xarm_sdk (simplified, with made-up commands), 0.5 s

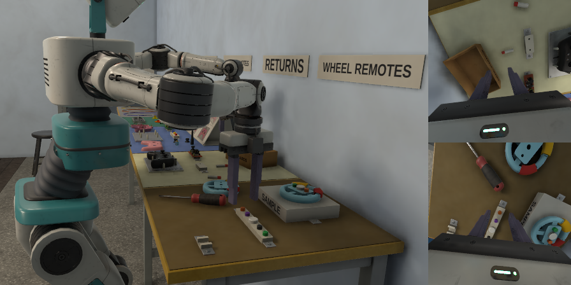R 345 -363 49, 0 0 -100, 100 6 0, 53. L 548 71 95, 0 0 -100, -96 27 0, 48. Base. Camera -132 -1104 379, 45 86 -22, 89 -46 4
right.set_servo_cartesian([344.5, -363.3, 49.2, -179.9, -0.2, 93.6])
right.set_gripper_position(351)
left.set_servo_cartesian([548.4, 70.6, 94.9, 179.9, 0.0, -105.5])
left.set_gripper_position(319)
base.move(0.0, 0.0, 0.0)

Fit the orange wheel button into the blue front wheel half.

right.set_servo_cartesian([345.1, -362.7, 31.5, -179.9, -0.2, 93.1])
right.set_gripper_position(152)
left.set_servo_cartesian([548.1, 70.5, 94.8, 179.9, 0.0, -105.5])
